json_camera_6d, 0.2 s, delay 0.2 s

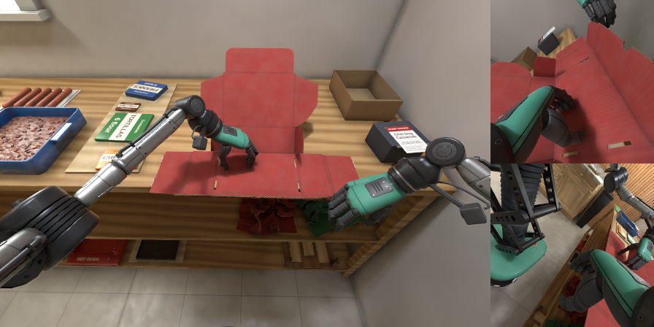R 249 138 504, 1 68 73, -99 10 -8, 59, tips 15 8 124, 21 81 125, 4 82 125, -13 82 122, -28 84 110. L -23 4 649, 1 70 72, -99 13 -11, 52, tips 15 -13 125, 21 -80 125, 4 -81 125, -12 -82 122, -27 -84 109. Base. Head 3 43. Camera 1345, 0 -68 -73
{"right": {"position": [0.249, 0.138, 0.504], "rotation": [0.134, 0.723, -0.678, -0.991, 0.105, -0.084], "gripper": 0.059, "thumb": [0.015, 0.008, 0.124], "index": [0.021, 0.081, 0.125], "middle": [0.004, 0.082, 0.125], "ring": [-0.013, 0.082, 0.122], "little": [-0.028, 0.084, 0.110]}, "left": {"position": [-0.023, 0.004, 0.649], "rotation": [0.164, 0.707, -0.688, -0.986, 0.126, -0.105], "gripper": 0.052, "thumb": [0.015, -0.013, 0.125], "index": [0.021, -0.080, 0.125], "middle": [0.004, -0.081, 0.125], "ring": [-0.012, -0.082, 0.122], "little": [-0.027, -0.084, 0.109]}, "base": [0.000, 0.000, 0.000], "head": [0.045, 0.745]}

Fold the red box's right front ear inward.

{"right": {"position": [0.233, 0.085, 0.554], "rotation": [0.111, 0.712, -0.693, -0.994, 0.090, -0.067], "gripper": 0.053, "thumb": [0.015, 0.013, 0.125], "index": [0.021, 0.081, 0.125], "middle": [0.004, 0.081, 0.125], "ring": [-0.013, 0.082, 0.122], "little": [-0.028, 0.084, 0.110]}, "left": {"position": [-0.025, 0.013, 0.657], "rotation": [0.161, 0.699, -0.697, -0.987, 0.118, -0.110], "gripper": 0.058, "thumb": [0.014, -0.011, 0.125], "index": [0.021, -0.081, 0.126], "middle": [0.004, -0.086, 0.127], "ring": [-0.012, -0.081, 0.122], "little": [-0.028, -0.084, 0.109]}, "base": [0.000, 0.000, 0.000], "head": [0.045, 0.744]}
